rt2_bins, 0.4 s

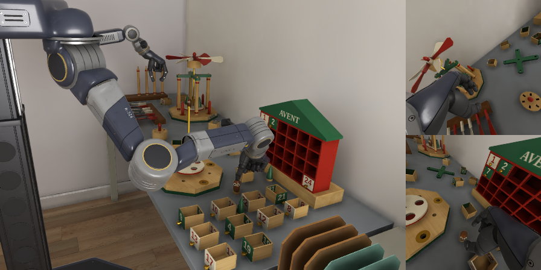R 544 -246 81, -18 26 -95, 84 54 -1, 24, tips 15 20 125, 15 74 125, 6 44 74, -10 40 66, -21 39 59. L 485 450 254, 0 0 -100, -100 0 0, 26, tips 15 -26 125, 24 -67 125, 7 -67 125, -10 -40 66, -21 -39 59. Base. Camera 23 -1005 568, 41 83 -37, 90 -43 4

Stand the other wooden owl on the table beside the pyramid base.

0 128 123 124 145 136 86 192 128 128 128 128 128 128 128 128 128 128 128 128 128 128 128 128 128 128 128 128 128 187 128 128 128 128 128 128 128 128 128 128 128 128 128 128 128 128 128 128
